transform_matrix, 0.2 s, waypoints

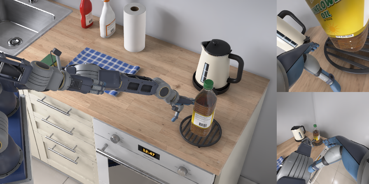R 553 -59 1307, 37 65 -66, 84 -54 -8, 81, tips 13 -10 103, 18 89 104, 3 90 105, -11 90 102. L 969 31 928, 11 -24 -97, -95 -31 -3, 81, tips 14 31 89, 19 -108 91, 3 -111 90, -11 -111 88. Camera 449 -1115 2290, 18 69 -70, 97 -24 1
right matrix: 0.411 0.835 0.366 0.553 0.524 -0.545 0.655 -0.059 0.746 -0.077 -0.662 1.307; gripper: 0.081; thumb: 0.013 -0.010 0.103; index: 0.018 0.089 0.104; middle: 0.003 0.090 0.105; ring: -0.011 0.090 0.102
left matrix: 0.288 -0.951 0.111 0.969 -0.922 -0.307 -0.236 0.031 0.258 -0.035 -0.965 0.928; gripper: 0.081; thumb: 0.014 0.031 0.089; index: 0.019 -0.108 0.091; middle: 0.003 -0.111 0.090; ring: -0.011 -0.111 0.088

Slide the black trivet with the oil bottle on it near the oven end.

right matrix: 0.410 0.835 0.366 0.553 0.524 -0.545 0.654 -0.058 0.746 -0.076 -0.662 1.307
left matrix: 0.288 -0.951 0.110 0.959 -0.923 -0.306 -0.235 0.061 0.257 -0.034 -0.966 0.976; thumb: 0.013 0.031 0.089; index: 0.018 -0.110 0.090
